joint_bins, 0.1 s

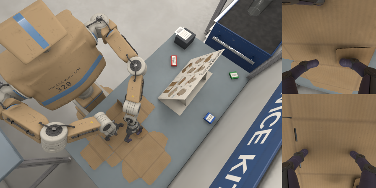R joints 95 -8 -125 76 -56 12 88, 385 -54 17, 0 1 -100, 3 100 1, 103, tips 0 -60 146, 0 60 147. L joints 83 -1 -110 63 -47 -6 60, 497 6 18, 29 -28 -92, 11 96 -26, 44, tips 0 31 129, 0 -30 130. Torso joints 566. Base. Camera 601 -29 1049, -25 26 -93, 73 68 -1

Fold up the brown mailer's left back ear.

128 128 128 128 128 128 128 224 128 128 128 128 128 128 134 137 131 141 123 127 130 89 128 128 128 128 128 128 128 128 128 128
